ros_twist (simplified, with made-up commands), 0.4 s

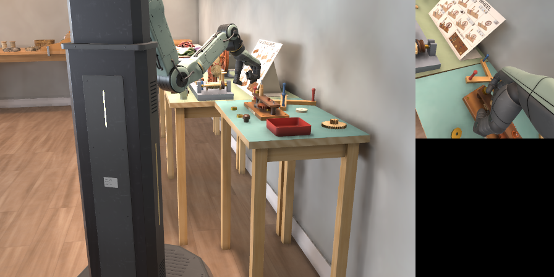R 583 -284 906, -1 0 -100, 76 -65 -1, 29, tips 22 22 131, 22 87 131, 8 52 90, -14 49 80. Base. Camera -1243 -601 1216, 92 25 -29, 26 -97 -1

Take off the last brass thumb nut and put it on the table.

twist: {linear: {x: 0.035, y: -0.044, z: 0.006}, angular: {x: 0.00, y: 0.00, z: 0.44}}
gripper: {position: 0.022}
thumb: {thumb_x: 0.000, thumb_y: 0.006, thumb_z: -0.002}
index: {index_x: 0.000, index_y: -0.006, index_z: 0.000}
middle: {middle_x: 0.000, middle_y: 0.000, middle_z: 0.000}
ring: {ring_x: 0.000, ring_y: 0.000, ring_z: 0.000}
cmd_vel: {linear: {x: 0.000, y: 0.000}, angular: {z: 0.000}}
